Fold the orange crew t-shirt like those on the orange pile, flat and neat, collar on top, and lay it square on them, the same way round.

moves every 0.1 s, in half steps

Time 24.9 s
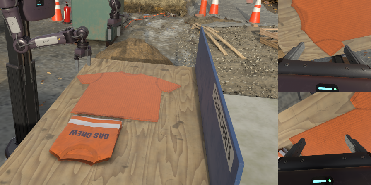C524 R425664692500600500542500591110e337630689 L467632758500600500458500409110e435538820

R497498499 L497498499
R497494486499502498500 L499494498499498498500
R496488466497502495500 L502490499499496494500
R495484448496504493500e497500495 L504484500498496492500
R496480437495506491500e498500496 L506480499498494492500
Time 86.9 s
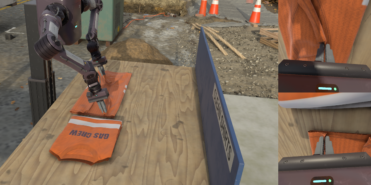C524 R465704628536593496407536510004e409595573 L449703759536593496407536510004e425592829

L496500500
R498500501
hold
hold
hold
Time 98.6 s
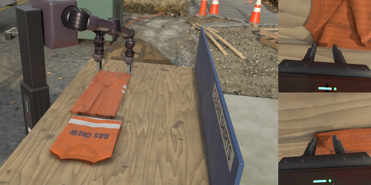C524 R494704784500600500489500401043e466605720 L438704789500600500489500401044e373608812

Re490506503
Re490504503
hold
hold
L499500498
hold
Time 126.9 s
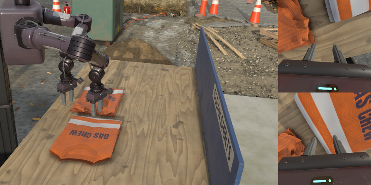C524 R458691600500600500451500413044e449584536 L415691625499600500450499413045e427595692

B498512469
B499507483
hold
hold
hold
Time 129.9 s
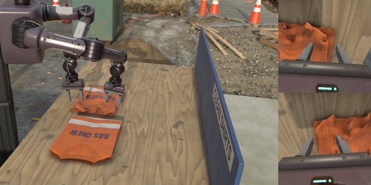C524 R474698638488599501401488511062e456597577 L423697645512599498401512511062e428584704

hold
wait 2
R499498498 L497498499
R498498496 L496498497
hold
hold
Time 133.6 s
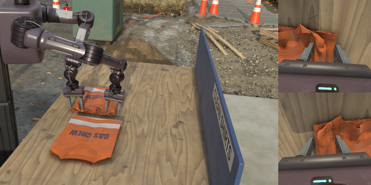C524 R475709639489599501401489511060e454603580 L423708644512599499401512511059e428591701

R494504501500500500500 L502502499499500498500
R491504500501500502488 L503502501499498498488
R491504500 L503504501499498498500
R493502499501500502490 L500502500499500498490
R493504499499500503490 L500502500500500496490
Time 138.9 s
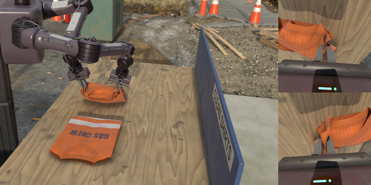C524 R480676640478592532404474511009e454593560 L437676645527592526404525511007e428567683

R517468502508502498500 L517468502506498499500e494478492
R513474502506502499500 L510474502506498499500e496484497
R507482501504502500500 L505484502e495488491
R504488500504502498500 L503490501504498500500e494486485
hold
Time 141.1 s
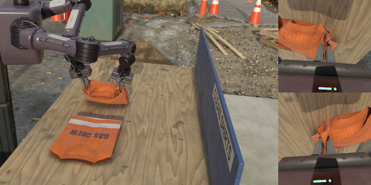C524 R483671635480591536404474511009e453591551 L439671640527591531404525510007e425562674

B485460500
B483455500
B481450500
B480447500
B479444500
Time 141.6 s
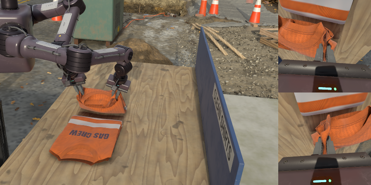C524 R479671607480591536404474511009e449591523 L436671612527591531404525510007e422562646

B479443500
B479444500
B480446499
B481449499
B483453500
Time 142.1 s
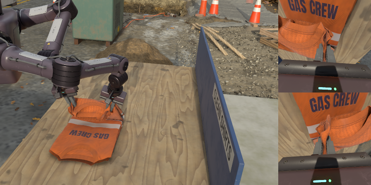C524 R476671574480591537404474511009e446591491 L432671579527591531404525511007e418562614

B485459500
B487466500
B490474500
B493482500
B497491500
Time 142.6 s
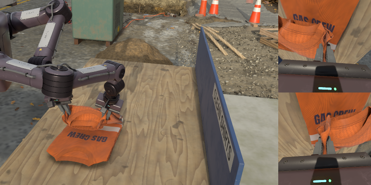C524 R473671556480591537404474511009e444591473 L430671561527591531404525511007e416562596

hold
hold
hold
hold
hold
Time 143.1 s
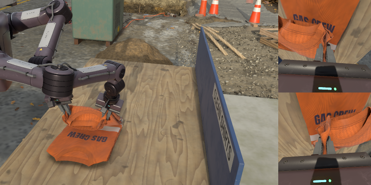C524 R474671556480591536404474511009e443591472 L430671561527591531404525510007e416562595

hold
hold
hold
hold
hold
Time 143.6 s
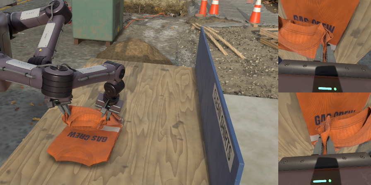C524 R474671556480591536404474511009e443591472 L430671561527591531404525511007e416562595

hold
hold
hold
hold
hold
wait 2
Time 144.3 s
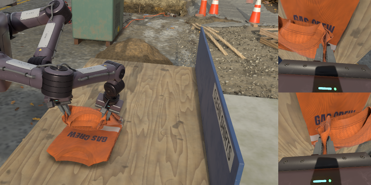C524 R473671555480591536404474511009e443591472 L430671560527591531404525511007e416562595

hold
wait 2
R496490502502502499500 L497490504502502499500e495490496
R496482502504506500500 L497482506504504498500e490476489
R496474500506508499500 L497474506505502497500e486470482
R496470497508508498500 L497470508508502498500e487472484
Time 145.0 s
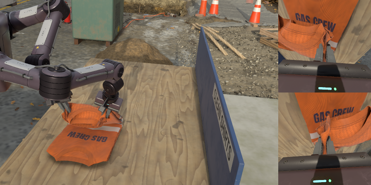C524 R473667555482590540404474514009e442591469 L430667561529590534404526513007e414557593

R496470497508508498500 L497470508509504500500
R497470499508508498500 L496472509509504500500
R497476499508508498500 L497476506508502498500
R496482500506506499500 L497482506505502497500e501504502
R496490500 L497490504
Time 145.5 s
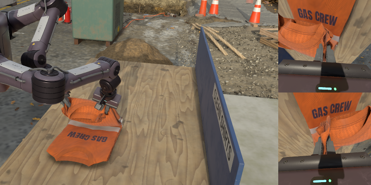C524 R473661555485587547405474518009e440590462 L430661563531587539405526518007e412554591

hold
hold
hold
hold
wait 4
R497502495498502501500 L495504494498500501500
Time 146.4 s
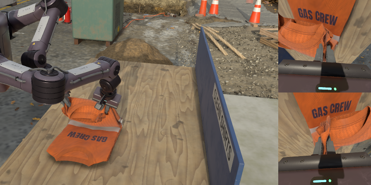C524 R473661555485587547405474518009e440590462 L430661563531587539405526518007e413554592

R497508486496502500500 L493510486496502502500
R495518473494500501500 L491518475494502501500e512528496
R490526464492498502500 L489526467492502502500e517544498
R490536460489498501500 L488536461490502503500e517554493
R489544458488498502500 L488544456488504502500e517560498
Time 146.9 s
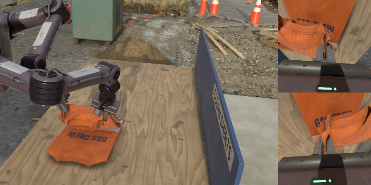C524 R472667547484590541405474519009e439591460 L429667555530590533405525518007e416563590

R488548456486496503500 L487548457485504501500e513554500
R489550458483496502500 L488552461483504502500
R489552463481496503500 L490554464483506502500
R492554468483496502500 L489554467481506503500
R492552472483496502500 L490552472481504503500
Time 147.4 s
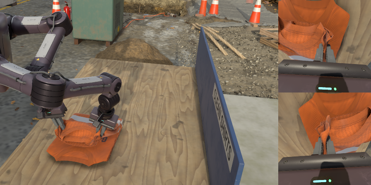C524 R469682536479594527405474519009e439594462 L426682544529594517405526519007e418575590

R494550476481496503500 L492550477481504503500e508546520
R494544480481496503500 L494546480481506503500e510552536
R494540485483496502500 L495540487484504504500e507556544
R494532489485496501500 L495532491484504504500e502544542
R496524493487496500500 L495526494486504503500e501534540
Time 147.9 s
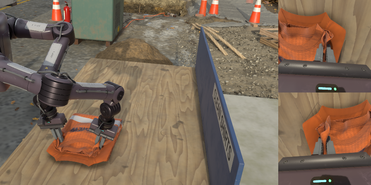C524 R468694530476596511405474519009e442597471 L425695539526597501405525518007e420587599

R495516496489498501500 L495518496491502500500e501524529
R496512497494500501500 L495512496494502501500e499514516
Le499506507
L498504501
R496502502 L498504501500500500500
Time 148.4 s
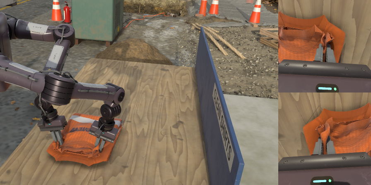C524 R468697529475597505405474519009e443598475 L425697538525597496405526518007e420591603

hold
hold
hold
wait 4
R499500503498498496510 L495502503500500504507
R503500501498498492517 L490502503500500509519
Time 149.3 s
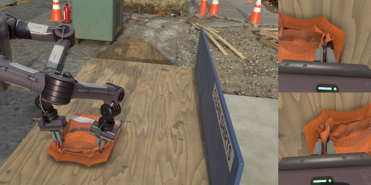C524 R469697530476597504405476518009e443598475 L425697538524597495405524518008e420591603

R507500501497498486500 L487502505502500512500
R511500499496500484531 L482502505504500516533
R511498499496500484500 L484498504504500516500
R513496500497500486534 L482496505503500514518
R513494500498500488500 L482496505502500512500
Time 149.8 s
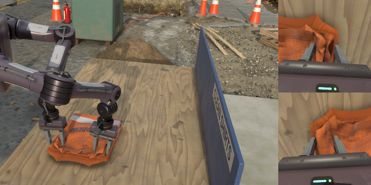C524 R473697529489599501402489518053e443597473 L421697539510599498402511519054e420592604

R511494499499500489500 L484496504501500511500
R506496499499500494500 L488498504
hold
hold
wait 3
R495500503
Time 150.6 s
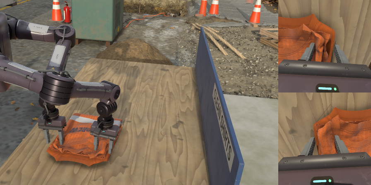C524 R474697529493600501402493518054e443596472 L419697539507600498402507519054e420592604

hold
hold
hold
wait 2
R505494497500502496503 L492496502502500504503
R513492495500502491504 L483492502502500508504
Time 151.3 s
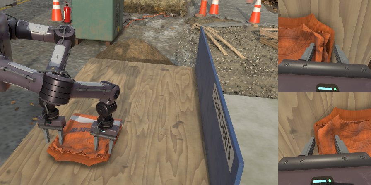C524 R475696528495600501402495519054e443596471 L419697539505600499402505519054e420592604

R520492494499500489500 L477494503502500508500
R524496494498500492500e506488511 L471496506502500508500
R527498495499500494500e505494513 L468498508
R528496497e506500515 L468498508
R525498496 L470500507
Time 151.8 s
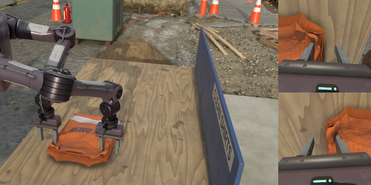C524 R482696527500600500402500519058e443594472 L411696541500600500402500519058e420592605

R525498496 L470498507
R522496495 L473496505e500496500
R520494496 L473494505
R519484497 L475484504
R514472497500500500504 L480472506498500501504
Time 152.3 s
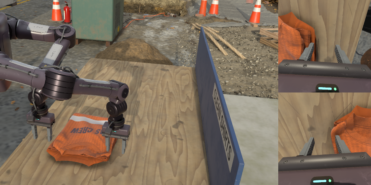C524 R489694525500600500402500519058e444594475 L405693542500600500402500519058e420592605

R507456501 L489458510
R501448502499500498509 L497450515500500500509
R490454503497500499500 L506456520502498499500
R481464503498498501507e502476499 L516466526504498500516
R478464505496498502500e502466504 L524466533504498500500e498460522
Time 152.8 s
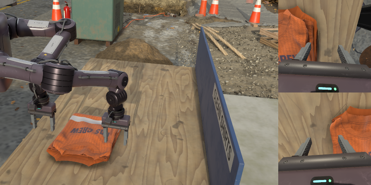C524 R487682526500600499402500518074e444587473 L407682547500600502402500518074e420585611

R475460504496498500508e502460504 L528462540504498500508e493438522
R470456507496496500500e499458503 L530456545506498499500e491430525
R467452506496496500509e497456504 L532452549506496499508e485428528
R467448506496496502500e497448506 L534450548506496499500e483436532
R465448507496496502508e496446509 L535450549506496499508e480452535
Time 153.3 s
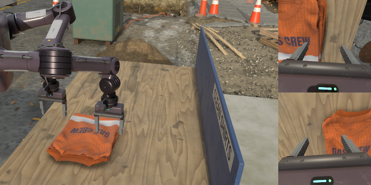C524 R480670527500600496401501515097e443575472 L416670559501600507401500515097e416567618

R468450508496496500500e495456507 L535450549506496499500e478454532
R468452508496498500507e493460508 L535452549506496499507e474442523
R469454505496498502500e492458511 L532456544506496499500e474448520
R472458503496496502504e491460509 L528458540506498499505
R476464506e494470510 L523464535504498500500
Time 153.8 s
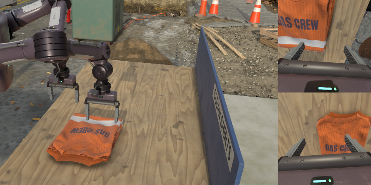C524 R473658528500600492401501512110e440562473 L425658570501599512401500512110e410554625

R480470506498498501500 L519472528504498498500
R488482504 L511484517
hold
L498498501
hold
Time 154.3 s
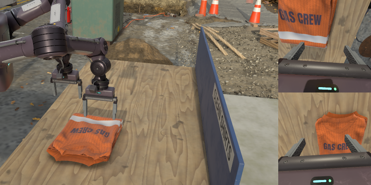C524 R471655529499600492401500511110e439559473 L428655574502599514401500511110e408552627

hold
hold
hold
hold
hold
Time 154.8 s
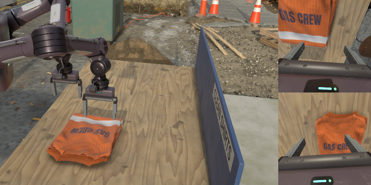C524 R471655529499600492401500511110e439560473 L428655574502599514401500511110e408552627

hold
hold
hold
hold
hold
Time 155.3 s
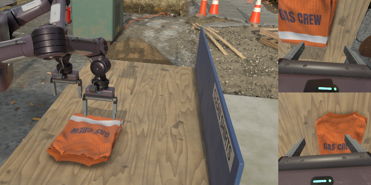C524 R471655529499600492401500511110e439560473 L428655574502599514401500511110e408552627

done
